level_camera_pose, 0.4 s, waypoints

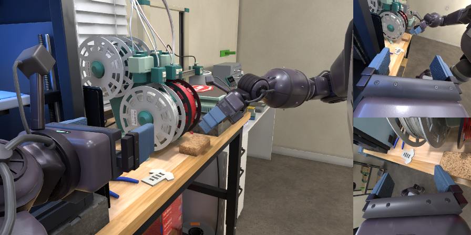R 85 232 728, -79 54 -30, -2 45 89, 94. L -88 124 339, 34 7 94, 94 -1 -34, 94. Camera 1270, 0 28 96, 100 1 0
R521558432421554470498545589094 L478531335534507594594499466094

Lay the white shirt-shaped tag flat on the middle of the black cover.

R504562414443582495536531588094
